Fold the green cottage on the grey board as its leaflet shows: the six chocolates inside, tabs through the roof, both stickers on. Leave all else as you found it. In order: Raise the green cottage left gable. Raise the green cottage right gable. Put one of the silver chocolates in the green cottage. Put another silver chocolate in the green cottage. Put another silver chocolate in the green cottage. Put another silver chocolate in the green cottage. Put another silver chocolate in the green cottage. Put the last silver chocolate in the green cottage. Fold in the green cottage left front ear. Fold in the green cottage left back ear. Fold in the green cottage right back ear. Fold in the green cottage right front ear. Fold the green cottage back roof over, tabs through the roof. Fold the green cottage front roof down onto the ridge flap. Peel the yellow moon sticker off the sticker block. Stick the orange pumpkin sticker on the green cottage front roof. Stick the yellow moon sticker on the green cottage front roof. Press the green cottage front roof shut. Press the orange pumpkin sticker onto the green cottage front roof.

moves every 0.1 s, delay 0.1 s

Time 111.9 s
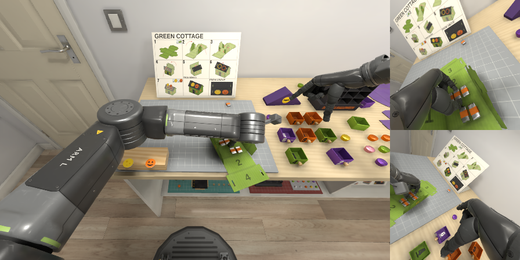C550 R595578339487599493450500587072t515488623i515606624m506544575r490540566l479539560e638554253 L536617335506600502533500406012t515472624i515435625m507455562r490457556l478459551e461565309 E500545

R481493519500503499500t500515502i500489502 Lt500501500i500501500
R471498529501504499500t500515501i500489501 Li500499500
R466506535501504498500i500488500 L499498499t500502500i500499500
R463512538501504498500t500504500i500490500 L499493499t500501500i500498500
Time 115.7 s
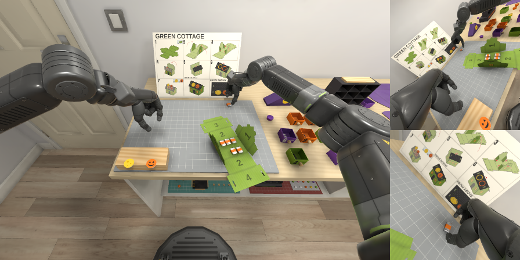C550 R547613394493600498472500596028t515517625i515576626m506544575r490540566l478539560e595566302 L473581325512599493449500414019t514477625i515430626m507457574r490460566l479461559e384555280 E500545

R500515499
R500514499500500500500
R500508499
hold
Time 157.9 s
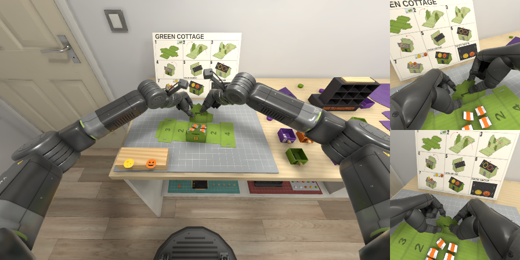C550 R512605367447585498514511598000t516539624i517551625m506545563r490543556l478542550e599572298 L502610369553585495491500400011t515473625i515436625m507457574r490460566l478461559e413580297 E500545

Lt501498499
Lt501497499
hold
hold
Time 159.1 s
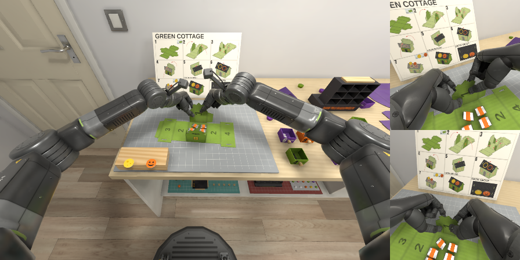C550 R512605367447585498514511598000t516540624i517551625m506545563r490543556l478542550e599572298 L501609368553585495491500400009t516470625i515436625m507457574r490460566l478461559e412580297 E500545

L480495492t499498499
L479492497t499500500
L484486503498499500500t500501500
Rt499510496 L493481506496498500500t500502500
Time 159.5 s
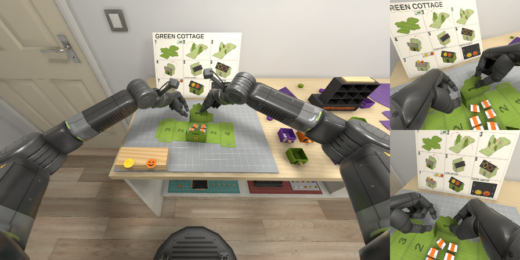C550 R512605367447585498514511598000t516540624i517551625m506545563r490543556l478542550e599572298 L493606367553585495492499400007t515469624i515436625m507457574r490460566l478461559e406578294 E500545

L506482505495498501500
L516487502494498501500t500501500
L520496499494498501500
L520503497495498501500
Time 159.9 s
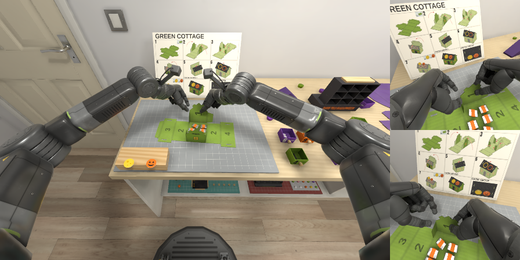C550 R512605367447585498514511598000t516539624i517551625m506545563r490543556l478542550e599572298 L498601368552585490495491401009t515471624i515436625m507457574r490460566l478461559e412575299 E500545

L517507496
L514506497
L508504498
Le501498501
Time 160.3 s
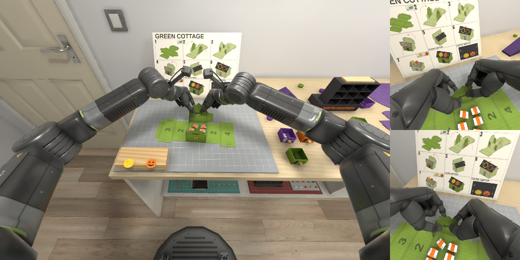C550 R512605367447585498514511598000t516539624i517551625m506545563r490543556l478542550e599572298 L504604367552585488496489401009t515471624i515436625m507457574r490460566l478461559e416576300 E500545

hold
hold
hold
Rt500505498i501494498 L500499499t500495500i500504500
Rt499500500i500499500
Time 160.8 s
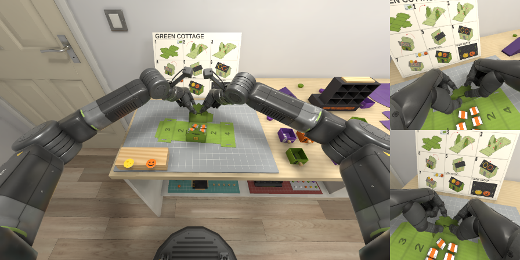C550 R512605367447585498514511598000t516539624i517551625m506545563r490543556l478542550e599572298 L504604367552585488496489401008t515470624i515437625m507457574r490460566l478461559e416575300 E500545

Rt500499500i500501500 Li500505500
Rt500498500i500501500 Lt500496500i501505500
Rt500498500i500503500 Lt500496500i501505500
Rt500498500i499506501 Li501505500
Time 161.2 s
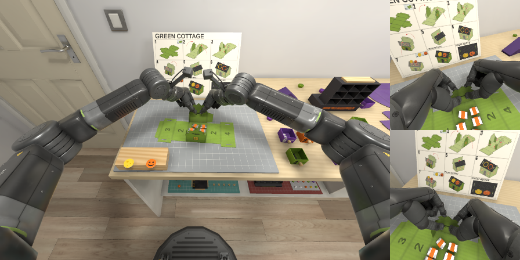C550 R512606367447585498514511598000t516536624i517550625m506545563r490543556l478542550e599572298 L504604367552585488496489401000t515464624i516443626m507457574r490460566l478461559e416575300 E500545

Rt499492500i497519501m500499504r500499504l500499503 Lt500496500i500505500
Rt499489500i497519498m500498507 Lt500496500i500505500
Rt500493500i499513498m500499508r500498507l501498506 Lt500496500
Rt500499500i500503499m500500506l500499503 Lt500499500
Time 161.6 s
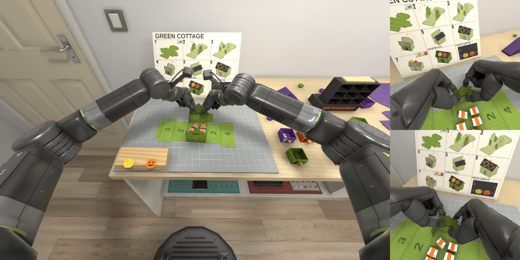C550 R512606366447585497514511598013t515527624i515566624m506543569r490542560l478540554e599573298 L504604367552585488496489401000t515461625i516447626m507457574r490460566l478461559e416575300 E500545

Rt500503500i500498501m500500505r500500503 Lt500496498i501506498m500500499r500500499
Rm500500502r500500502l500500502 Lt501491496i502510496m500500497r500500497l501500498
Rm500500502r500500502 Lt501488495i502512495
Li502510496m500500497r500500497l501499497
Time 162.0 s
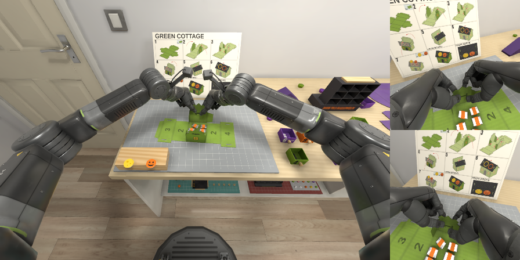C550 R512606366447585497514511598010t515529624i515565625m506543573r490541564l478540557e599573298 L504604367552585488496489401000t515460624i517449625m507457572r490460564l479461558e416575300 E500545

Rr500500502l500500502 Lm500500497r500500497
Rm500500501r500499501 Lt501489497m500500497r500500497l501500497
Lm500500497r500500497l500500498
hold
R503495499 Li501511496m500500497r500500497l500500498
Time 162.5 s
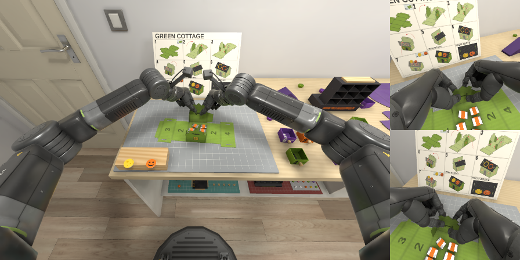C550 R512606366447585498514511598010t515529624i515565625m506543574r490540566l478540559e599572298 L504604367552585488496489401000t515460624i517448625m507457568r490460560l479460555e416575300 E500545

R509489499502500500500 L500500499
R516485499503499500500 L500502499t501490496m500500497r500499497l500499498
R522488501504498500500e517493491 L500503499
R524495506504498500500e516495491 L500504499
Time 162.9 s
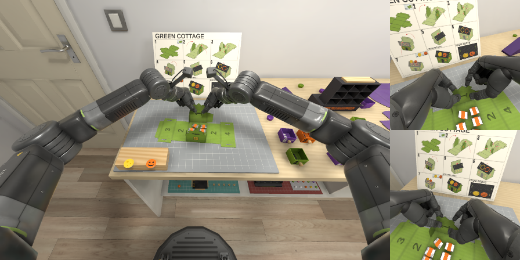C550 R517602367447585500513509599010t515529624i515565625m506543574r490540566l478540559e604570295 L504605367552585488496489401000t516460624i517448626m507457565r491459557l479460553e416576300 E500545

R523503513504498500500 Lm500499498r499499499l500499499
R518510517504498500500
R511515516505498500500
R505517509 Lm500499500r500498499
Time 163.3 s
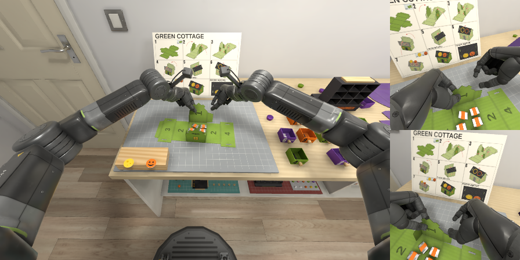C550 R525604372447585503510503599010t515529624i515565625m506543574r490540566l478540559e607572293 L504605368552585489496489401000t516460624i517448626m507456563r490458556l478459551e416576300 E500545

R501517502
R499513497501500500500
R497506495
R497500491
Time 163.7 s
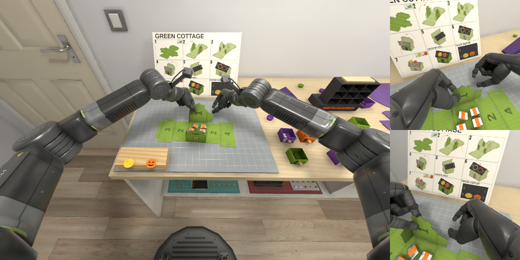C550 R525610374447585505509500600010t515529624i515565625m506543574r490540566l478540559e607575292 L504605368552585489496489401000t516460624i517448626m507455563r490457556l478459551e416576300 E500545

R496497486
R496496483
R495496482
R491497483
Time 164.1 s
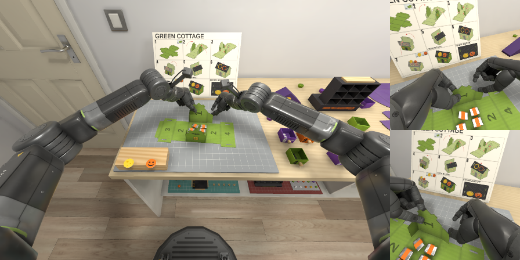C550 R524610368447585505509500600008t515531624i515565625m506543574r490540566l478540559e609575290 L504605368552585489496489401000t516460624i517449625m507455563r490457556l478459551e416576300 E500545

R486497486t501498501
R483498491e492499506
R482499497
R484499504t501498500
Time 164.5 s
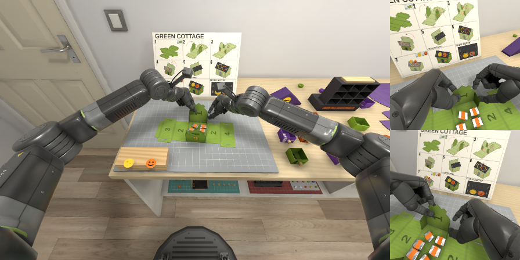C550 R519609364447585505509500600009t514530625i515565625m506543574r490540566l478540559e606576292 L504605368552585489496489401000t516460624i517449625m507455563r490457556l478459551e416576300 E500545

R487500510
R491500511t502499500
hold
R502498498t502501500
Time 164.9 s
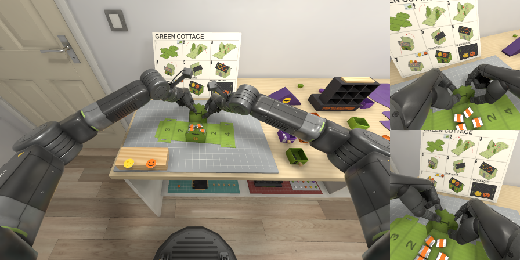C550 R514610367447585505509500600012t515527625i515565625m506543574r490540566l478540559e602576295 L504605368552585489496489401000t516460624i517449626m507455563r490457556l478459551e416576300 E500545

R508496491t501502500
R515495489 L499503495503500500500
R521494491t500502500 L499503490510500499500
R522493495t499501500 L498503487515500499500
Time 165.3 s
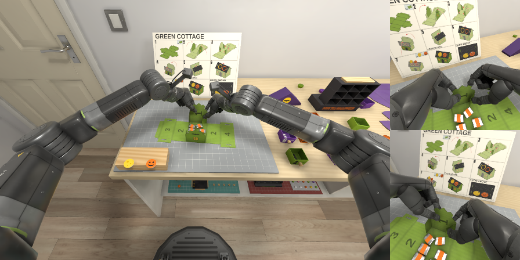C550 R518608365447585505509500600011t516528625i515565625m506543574r490540566l478540559e607576291 L504605367552585491496493400000t516460624i517449626m507455563r490457556l478459551e414577299 E500545

R520491498 L498503485517500499500
R513492499 L499503488513500499500
R506495500
R501498500
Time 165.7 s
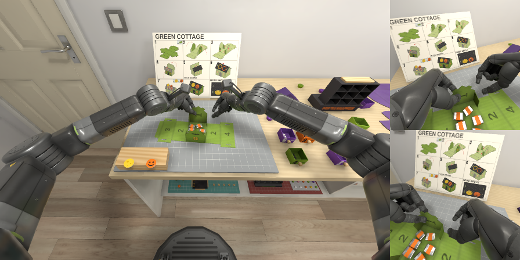C550 R525606364447585505509500600010t515529625i515565625m506543574r490540566l478540559e611574289 L503605364554584509496513401000t516460624i517449626m507455563r490457556l478459551e409582295 E500545

hold
hold
hold
R500490494
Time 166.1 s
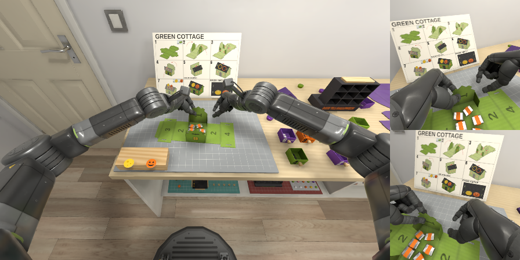C550 R525606364447585505509500600010t515529625i515565625m506543574r490540566l478540559e611574289 L503605364554584509496513401000t516460624i517449626m507455563r490457556l478459551e409582295 E500545

R499482487500500499500e505489500
R494477480
R487480474500500498500
R482482472
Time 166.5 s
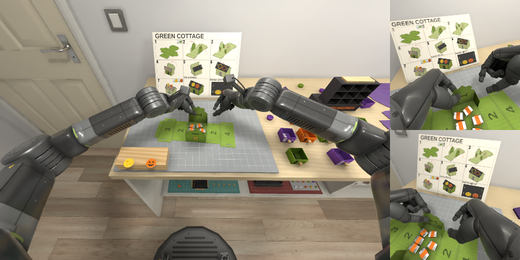C550 R524599358448585505509500600010t515529625i515565625m506543574r490540566l478540559e613570289 L503604363554584509496513401000t516460624i517449626m507455563r490457556l478459551e409581295 E500545

R479484472499500498500
R478487476
R478490481
R486495489
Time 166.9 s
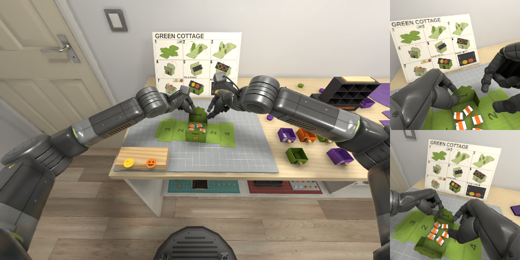C550 R516593348450586505510500600010t515529625i515565625m506543574r490540566l478540559e609569292 L503604363554584509496513401000t516460624i517449626m507455563r490457556l478459551e409582295 E500545

R494497495
hold
R500499499
hold
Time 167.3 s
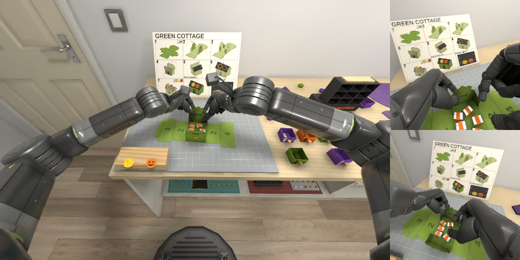C550 R513592346450586504509500600010t515529625i515565625m506543574r490540566l478540559e608569293 L503604363554584509496513401000t516460624i517449626m507455563r490457556l478459551e409581295 E500545

Rt500498500i500503500m500500501
Rt499484502i499520500m499503510r499500506l501499501
Rt499460498i500539496m497527535r498509529l501498514
Rt500445487i503554486m496565539r496543548l497519541
Rt500451481i504542485m497580523r496581535l492562540 Lt499491497
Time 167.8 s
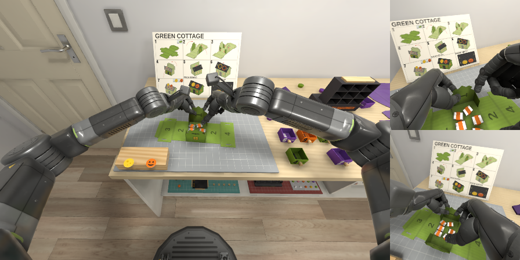C550 R513592346450586504509500600074t515494624i515601622m504566608r489548595l479538576e608569293 L503604363554584509496513401000t516460624i517449626m507455563r490457556l478459551e409582295 E500545

Rt500470483i505524488m500560502r498575514l489585511
Rt500488490i504512491m502527493r502547494l491567487
Rt500496495i503507495m501511494r502516493l498531479
Rr501511494l501509490
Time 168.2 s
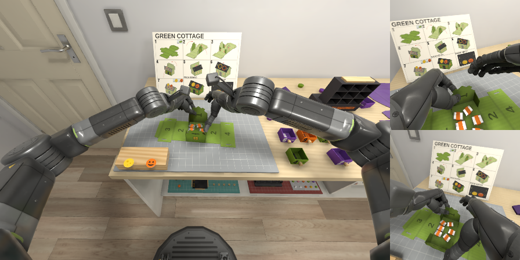C550 R513592346450586504509500600096t515464607i521628608m504626610r488623609l468621588e608569293 L503604363554584509496513401000t515460624i517449625m507455563r490457556l478459551e409582295 E500545

R498505499t500505505i500494506m500496505r500499504l504491509
R493515499t500512510i500488510m500489510r500492508l503489511
R492521499i500487510r500488509e494509501
R496519500500501500500t500510507i500487509m500488509r500487508l501490507e497507500
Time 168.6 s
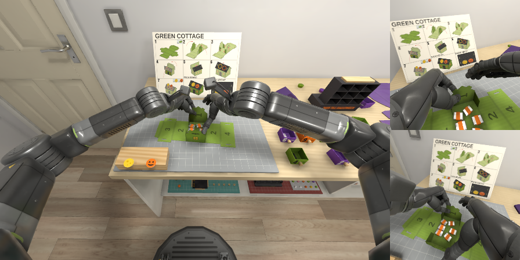C550 R511598346450586504509500600096t515473614i521620616m504620617r488619614l472612597e607571293 L503604363554584509496513401000t515460624i517449625m507455563r490457556l478459551e409582295 E500545

R499512500i500487508m500487508r500488507l500490507
R500506501t501504502i500491505m500487506r500489506l500488507
R500502502t500503502i500501498m500498500r500489503l500490505
R500502502t500505503r500489501l500491504
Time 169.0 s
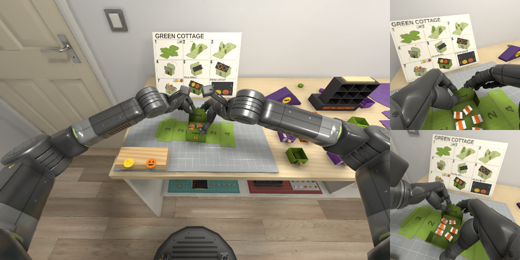C550 R511601348450586505510500599096t515480618i522610622m504610624r488605621l472598605e607572293 L503604363554584509496513401000t515461624i517450625m507455563r490457556l478459551e409582295 E500545

R500502503t500508504m500503498r500488500l500494503
R500501504t500508504r500497500l500492503
R500501503t500511504i500502499r500501501
R500501502t500511502l500495501
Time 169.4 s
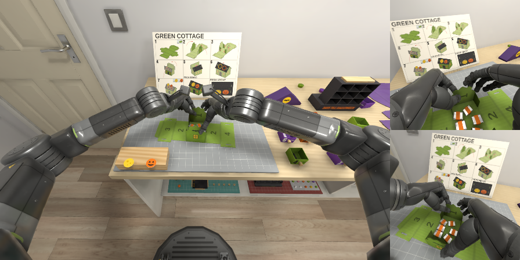C550 R511601349450586505510500599096t515488623i522616618m504613622r488599621l472589609e606573294 L503604363554584509496513401000t515461624i517450625m507455563r490457556l478459551e409582295 E500545

R499501502t500510501 Lt501489496
R499500501t500510500r500501500
Rt500512500
Rt500502500r500508498l500515494
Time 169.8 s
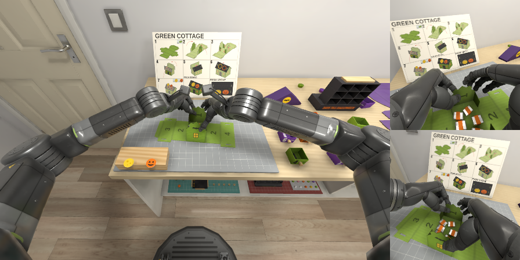C550 R511602350450586505510500599096t515502624i522617617m504613622r487602622l472587609e606573293 L503604363554584509496513401000t516461624i517449625m507455563r490457556l478459551e409581295 E500545

Rt500504501i499497502m500497501r500507499l500520492
hold
Rt500506500i500495503m500496502l500506497
Rr500499500
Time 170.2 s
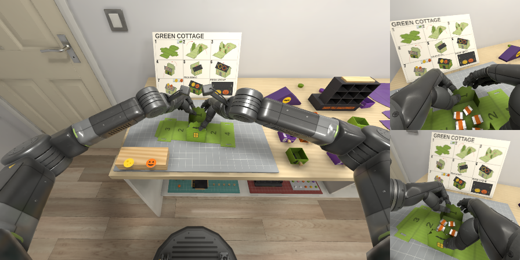C550 R511602349450586505510500600094t515503625i521614619m504610623r487609621l472606601e606573294 L503604363554584509496513401000t516460624i517449625m507455563r490457556l478459551e409581295 E500545

Rt500505500i500498501 Lt500491497i501508497
Rt500509500i500494503m500494502l500497502 Lt499502501i499493502m500500501
Rt500510500i500493504m500493502l500495503 Lt499522503i498471503m500501505r500502502l500500501
Rt500511499i500492504m500492501l500495503 Lt498542502i497456501m500500506r500503504l501502502
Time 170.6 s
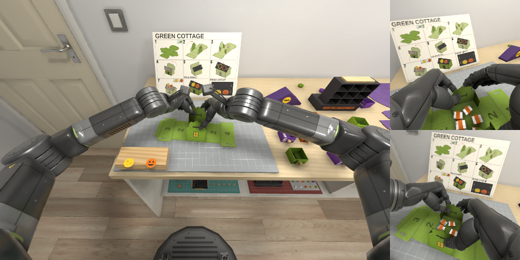C550 R511602350450586505510501600082t515509625i521608622m504604625r487608621l472603603e606573294 L503605363554584508496513401001t515464625i516441627m507455564r490457556l478459551e409582295 E500545

Rt500506500i500491504m500491501r500501500l500493504 Lt501541500i500456497m500502508r500501506l501502505
Rt500510499i500492502m500491500l500493503 Lt501531497m500502505r500501508l501502507
Rt500512499i500492501m500490500l500493503 Lt501517496i501484496m500501505
Ri500495500r500499500 Lr500501504
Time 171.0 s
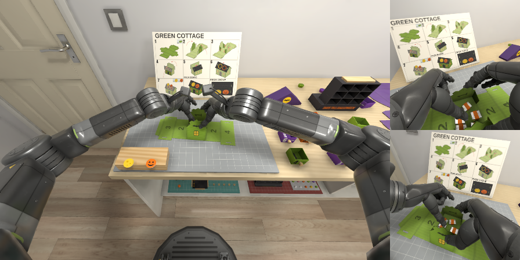C550 R511602349450586505510500600072t515512624i521599626m504600625r487609621l472594607e606573293 L503605363554584509496513401064t515508624i515400625m507457572r490459564l479461558e409582294 E500545

Rt500511499i500498500 Li500495498
Lr500500501
Rr500501500
hold
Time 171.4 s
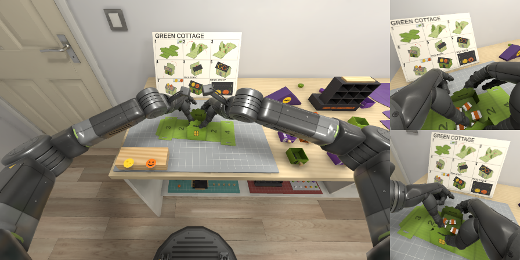C550 R511602349450586505510500600072t515512624i521599625m504600625r487609621l472592608e606573293 L503605363554584509496513401069t515512623i515399625m507457574r490460566l479461559e409582294 E500545

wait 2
L497492498t500491501i500503500
L493485498t500486501i500509500
L488478497t500485499i500510500
L486477497t500488494e488485498
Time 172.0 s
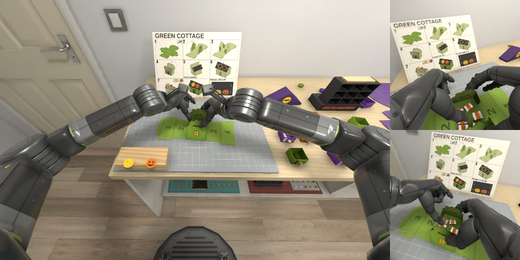C550 R511602349450586505510500600072t516512624i521599625m504600625r487609621l472592608e606573293 L501601362554584508496513401052t515499624i515408626m507457574r490460566l479461559e407579294 E500545

L484482498500504502500t500488487i500507491
L485490498500509503500t500489484i500511483
L485496499500514505500t501490488i501510483
L486498499500517506500t501488493i501509489
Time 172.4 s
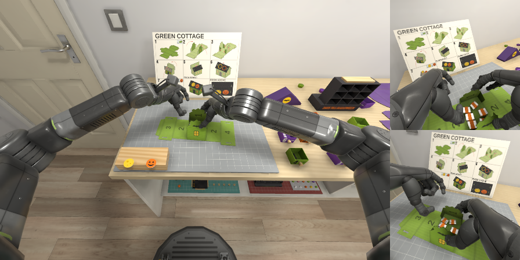C550 R511602349450586505510500600072t516512624i521599625m504600625r487609621l472592608e606573293 L495596362551586503484513402031t516485609i516421611m507457574r490460566l479461559e402574293 E500545

R500499499 L487500499500518506500t501492498i501506498
L487501498500518506500t500495498i501507498m500500499r500500499
L487502497501519507500t500502500i500502500m499500500r499500500
L488503497502519507500t500501500i500504500r500500501
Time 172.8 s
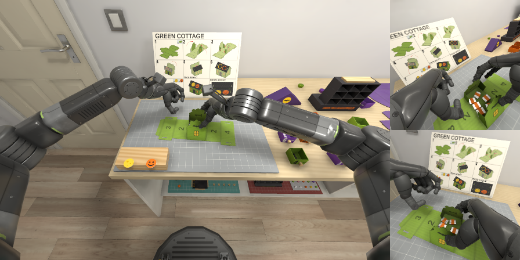C550 R511602349450586505510500599072t516512624i521599625m504600625r487609621l472592608e606573293 L489597361542590491459510409019t516477606i517428607m506457574r490460566l479461559e400570292 E500545

L489503497502519507500t500500501m500500501r500500501
L489503497502519507500t500497500i500502500
L489504497503519506500t500492498i501507497m500500499r500500498l500500499
L489505496503519506500t500498500i500500499m500499500r500500499l500500501
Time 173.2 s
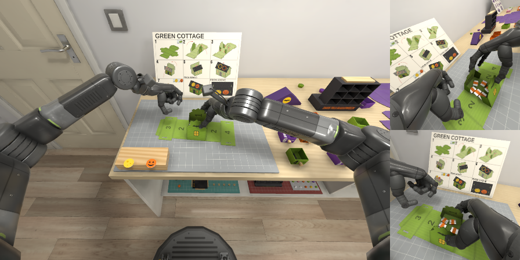C550 R511602349450586505510500599072t516512624i521599625m504600625r487609621l472592608e606573293 L484599360530594484435508424016t517475606i517431607m506457574r490460566l479461559e401570293 E500545

L489506495503519506500i500499500
L489505496504519506500m500500501r500500501l500500501
Rt499511499m501492500r500499500 L489506496504518506500
L489507495504518506500
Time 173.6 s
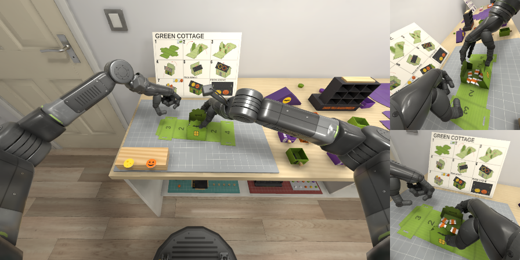C550 R511602349450586505510500599072t515512624i521599625m504600625r487609621l472592608e606573293 L479602358518597483417505444016t516475607i517431607m506456575r490460566l479461560e403570294 E500545

L489507495505518505500e504497504
L489507495505519505500
L489507495505519505500
L490509495506519504500
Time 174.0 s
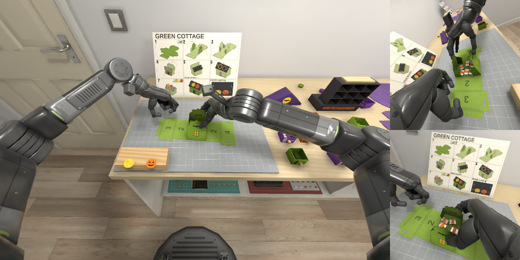C550 R511602349450586505510500599072t515513624i521599625m504601625r487608621l472592608e606573293 L474605357506599486405502468017t516475607i517431607m506457575r490460566l479461560e404570295 E500545

L490510495506518504500
L490511494506518504500
L490511494506518503500
L489513494506518503500
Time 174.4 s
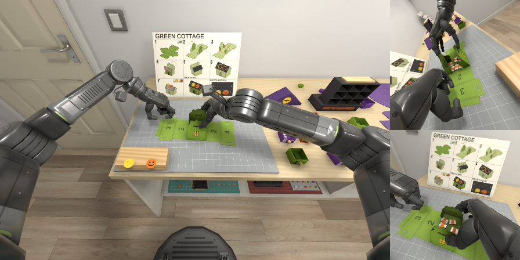C550 R511602349450586505510500599072t515513624i521599625m504601625r487608621l472592608e606573293 L469610355499600494400499494017t516475607i517431607m506457575r490460566l479461560e405571295 E500545

L490517495505515502500
L492519496504511501500
L495514497
hold
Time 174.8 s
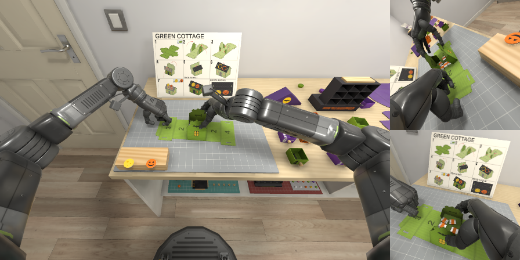C550 R511602349450586505510500599072t515513624i521599625m504601625r487608621l472592608e606573293 L466617354497600500401497510017t516475607i517431607m506457575r490460566l479461560e404574294 E500545

hold
hold
Li503506503
Li504510495
Li503511495
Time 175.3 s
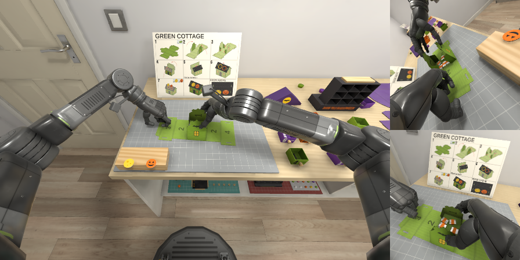C550 R511602349450586505510500600072t515513624i521599625m504601625r487608621l472592608e606573293 L466617354497600500401497510014t516475607i520436608m506457575r490460566l479461560e404574294 E500545

Li502511494
Li501509493
Li500509493
Li499508492
